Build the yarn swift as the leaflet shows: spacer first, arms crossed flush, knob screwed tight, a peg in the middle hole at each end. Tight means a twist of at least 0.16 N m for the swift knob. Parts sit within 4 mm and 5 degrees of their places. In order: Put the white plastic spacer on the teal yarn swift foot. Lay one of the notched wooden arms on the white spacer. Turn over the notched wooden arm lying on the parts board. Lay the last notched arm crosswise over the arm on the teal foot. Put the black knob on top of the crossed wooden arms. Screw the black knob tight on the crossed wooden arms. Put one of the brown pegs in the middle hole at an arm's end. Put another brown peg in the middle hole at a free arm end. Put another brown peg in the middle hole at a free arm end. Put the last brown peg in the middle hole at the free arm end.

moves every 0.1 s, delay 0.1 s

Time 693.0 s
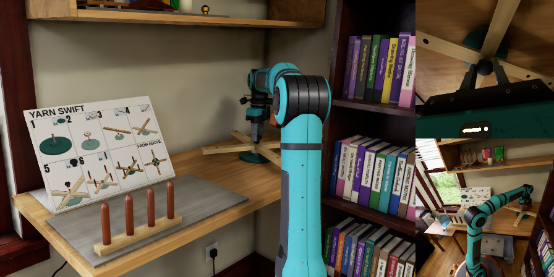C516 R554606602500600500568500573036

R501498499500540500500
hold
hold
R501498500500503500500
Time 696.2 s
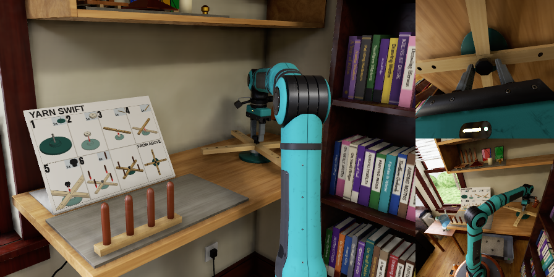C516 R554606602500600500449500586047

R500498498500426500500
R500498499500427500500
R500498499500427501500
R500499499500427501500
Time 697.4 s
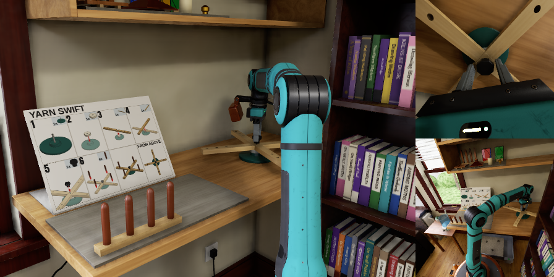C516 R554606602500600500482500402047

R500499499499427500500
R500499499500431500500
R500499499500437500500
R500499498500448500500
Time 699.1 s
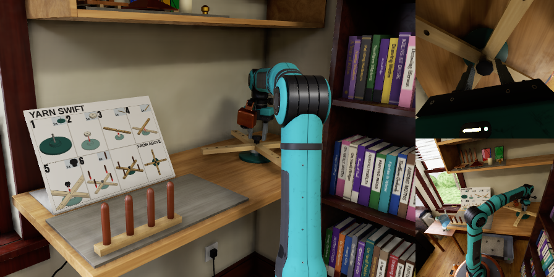C516 R554606602500600500588500452047

R500498498500500500460
R500498498500500500463
hold
R500498498500505500500
R500498498500516500500
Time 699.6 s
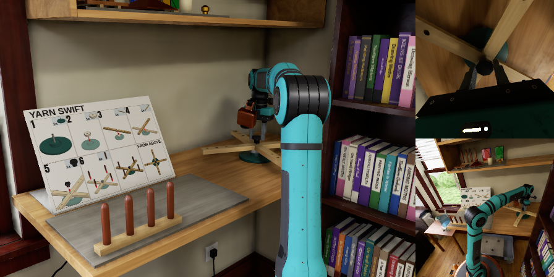C516 R554606602500600500588500452036

R500498498500531500500
R500498498500547500500
R500499498500559500500
R500499498500567500500
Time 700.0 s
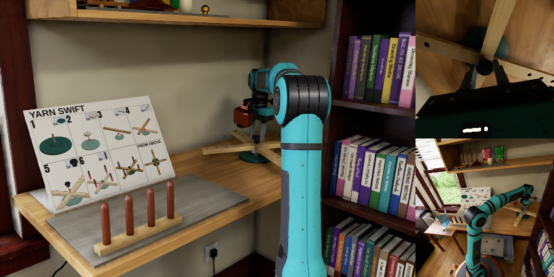C516 R554606602500600500572500431036

R500499499500571500500
R500499499500573500500
R500499499500574500500
R500499499500573500500
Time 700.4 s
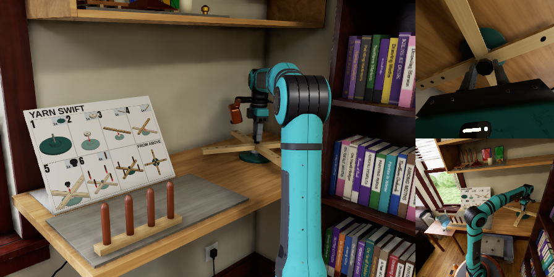C516 R554606602500600500506500400036

R500499499500573500500
R500499499500573500500
R500499499500574500500
R500499499500574500500
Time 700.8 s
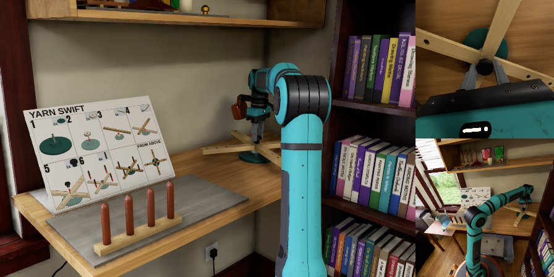C516 R554606602500600500432500427036

R500499499500574500500
R500499499500574500500
R500499499500574500500
R500499499500573500500
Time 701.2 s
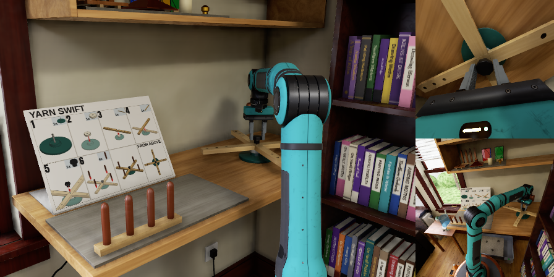C516 R554606602500600500400500499036

R500499499500573500500
R500499499500573500500
R500499499500574500500
R500499499500574500500
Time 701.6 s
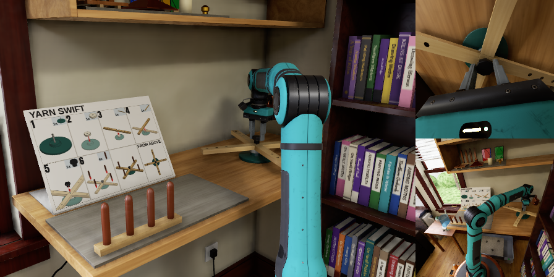C516 R554606602500600500430500572036

R500499499500574500500
R500499499500574500500
R501499499500573500500
R501499499500573500500
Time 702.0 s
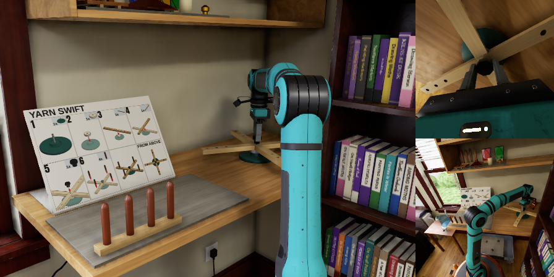C516 R554606602500600500504500600036

R501499499500571500500
R500499498500567499500
R500499498500558500500
R500499498500547500500
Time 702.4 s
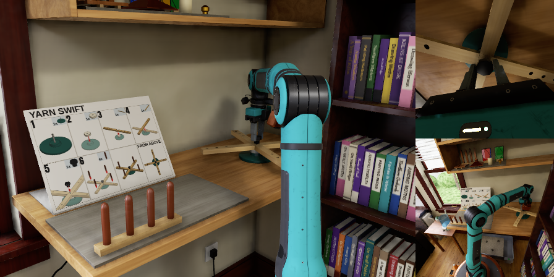C516 R554606602500600500574500568036

R500499498500533500500
R500499498500519500500
hold
hold
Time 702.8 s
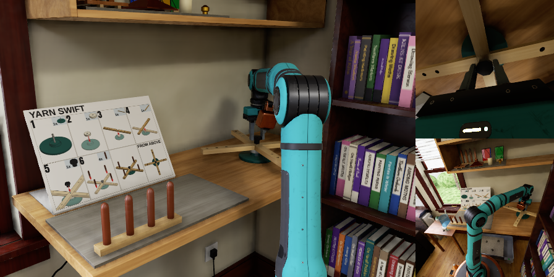C516 R554606602500600500595500530036

hold
hold
R500499498500500500514
R500499498500500500511
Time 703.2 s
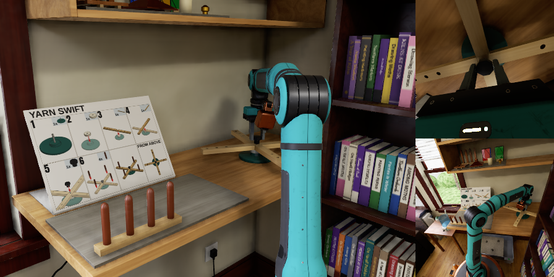C516 R554606602500600500596500528036

hold
R500498499
R500498499500494500500
R500498499500483500500
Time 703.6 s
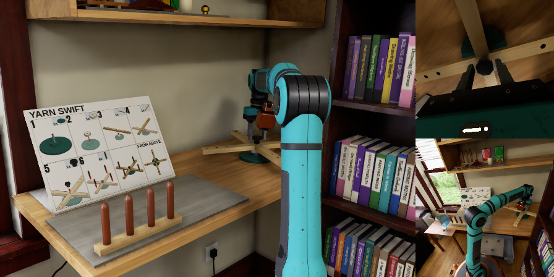C516 R554606602500600500596500528047

R500498499500469500500
R500498499500454500500
R500499499500442500500
R500499498500433499500
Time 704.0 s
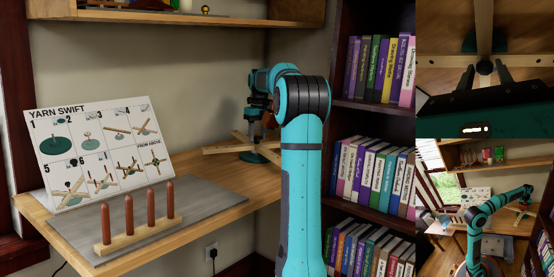C516 R554606602500600499581501559047

R500499498500429500500
R500498498501427500500
R500498499501427500500
R500498499501427500500
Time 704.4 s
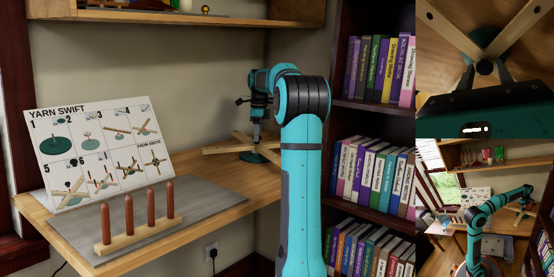C516 R554606602500600499517501599047

R500498499500426500500
R500499499500426500500
R500499499500426500500
R500499498501427500500
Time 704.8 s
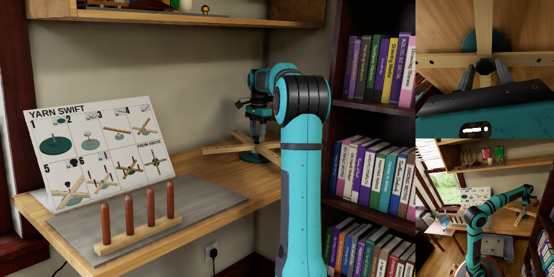C516 R554606602500600500440501580047

R500498498501427500500
R500498498501427500500
R500498499500426500500
R500498499500426500500
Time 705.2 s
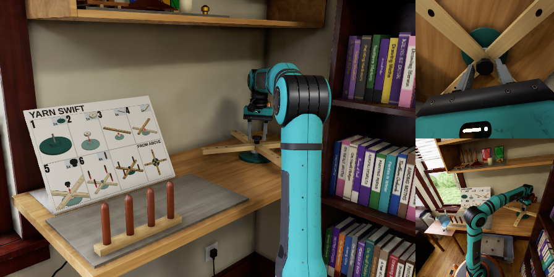C516 R554606602500600500401500512047

R500498499500426500500
R500498498500427501500
R500499498500427501500
R500499498500427501500
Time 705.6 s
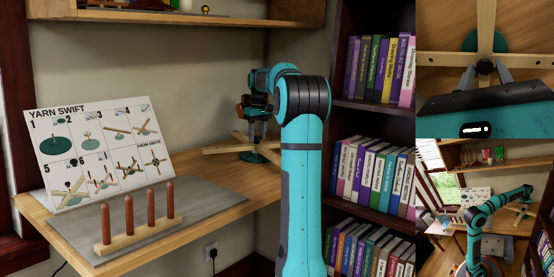C516 R554606602500600500423500437047

R500499499500427500500
R500498499500426500500
R500498499500426500500
R500498499500426500500
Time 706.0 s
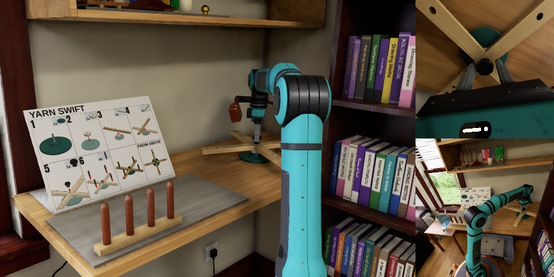C516 R554606602500600500493500400047

R500499499500429500500
R500499499500434500500
R500499498500442500500
R500498498500454500500
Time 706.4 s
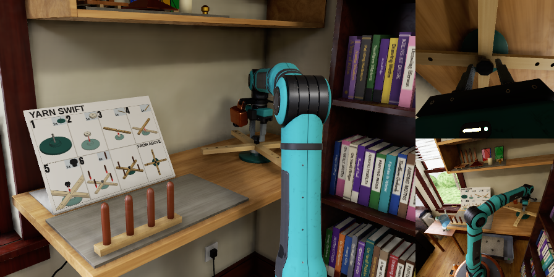C516 R554606602500600500564500423047

R500498498500467500500
R500498499500481500500
hold
hold
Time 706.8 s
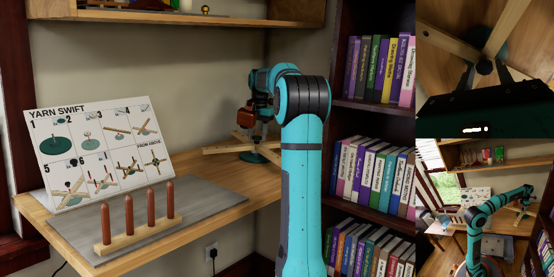C516 R554606602499600500587500451047

hold
hold
R500499498500500500460
R500499498500500500460
R500499498500500500460
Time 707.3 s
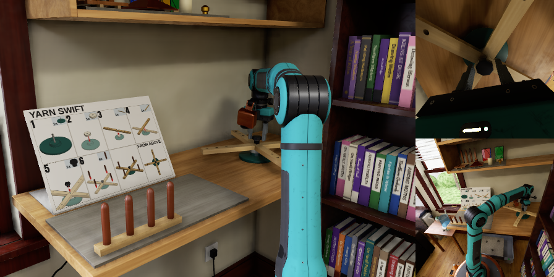C516 R554606602499600500588500452042

hold
R500499498500501500500
R500499498500511500500
R500499498500523500500
R500499498500540500500
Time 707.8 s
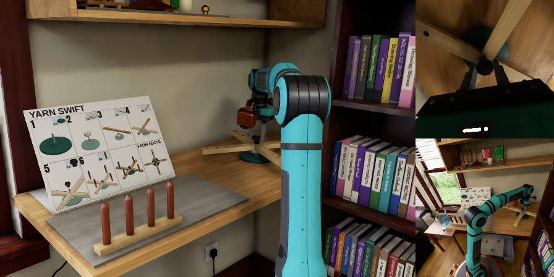C516 R554606602500600500585500448036

R500499499500553500500
R500499499500563500500
R500499499500569500500
R500499499500572500500
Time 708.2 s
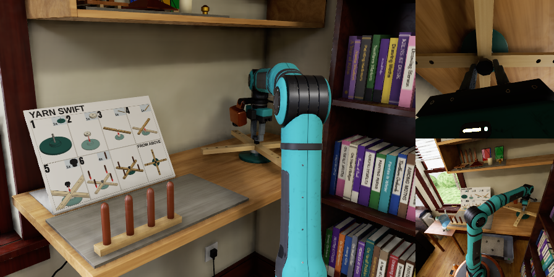C516 R554606602499600500544500410036

R500499499500573500500
R500499499500574500500
R500499499500574500500
R500499499500574500500
